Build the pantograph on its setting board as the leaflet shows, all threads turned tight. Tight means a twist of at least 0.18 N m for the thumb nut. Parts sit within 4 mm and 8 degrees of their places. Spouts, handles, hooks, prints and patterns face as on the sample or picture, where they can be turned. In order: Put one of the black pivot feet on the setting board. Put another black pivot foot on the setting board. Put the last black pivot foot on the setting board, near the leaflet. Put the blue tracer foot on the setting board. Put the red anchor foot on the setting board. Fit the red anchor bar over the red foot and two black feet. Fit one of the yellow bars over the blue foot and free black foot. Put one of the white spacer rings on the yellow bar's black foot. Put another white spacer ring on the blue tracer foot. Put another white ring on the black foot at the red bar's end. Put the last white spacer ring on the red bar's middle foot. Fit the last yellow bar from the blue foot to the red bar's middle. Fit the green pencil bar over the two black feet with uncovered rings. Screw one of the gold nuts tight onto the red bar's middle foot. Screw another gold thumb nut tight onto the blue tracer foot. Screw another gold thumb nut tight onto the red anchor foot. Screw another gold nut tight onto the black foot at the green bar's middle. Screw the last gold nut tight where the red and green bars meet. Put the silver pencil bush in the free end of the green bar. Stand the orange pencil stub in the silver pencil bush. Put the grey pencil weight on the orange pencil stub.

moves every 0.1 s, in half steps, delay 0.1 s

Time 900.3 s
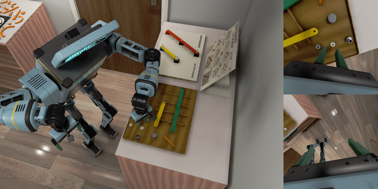C554 R405759375499600501437500422110e328703379 L488802417500600501420501441030e505750493

L499526497
L500512500
L500504500
hold
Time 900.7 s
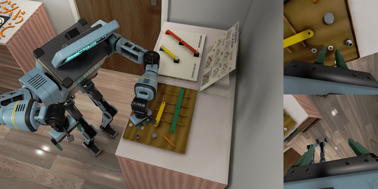C554 R405759375499600501437500422110e328703379 L488807416500600501420501441030e504753491

hold
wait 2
L500520500
L501536503
L501534503
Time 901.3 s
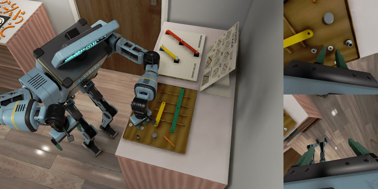C554 R405759375499600501437500422110e328703379 L488809416500600501420501441030e504754491

L500518500
hold
hold
L500500500499500502484
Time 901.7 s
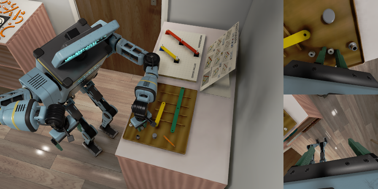C554 R405759375499600501437500422110e328703379 L488814417500600501420501441030e504757491

hold
hold
hold
hold
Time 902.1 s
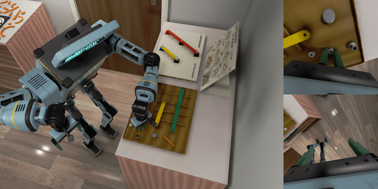C554 R405759375499600501437500422110e328703379 L488814417500600501420500441017e504757492

L500500500501498498496
hold
L500500500500500500500
hold
L500496500500500500504
